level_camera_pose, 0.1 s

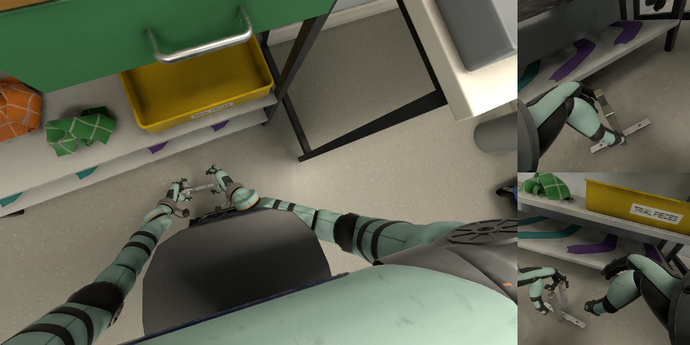R -73 747 28, -53 84 -12, -23 0 97, 54, tips 13 7 104, 18 73 105, 4 74 105. L -179 867 3, 43 90 5, 28 -7 -96, 45, tips 13 0 104, 13 -79 105, 5 -37 62. Base. Head -15 55. Camera 1010, 13 99 9, 99 -13 0
R482687257447584488477500597054t500500500i500500500m500500500 L455717251543590505528493404045t500500500i500500500m500500500 B500500500 E500500

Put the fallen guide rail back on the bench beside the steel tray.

R481688257447584488477500597055t500499500m500499500 L455718251543590505528493404045m500500501
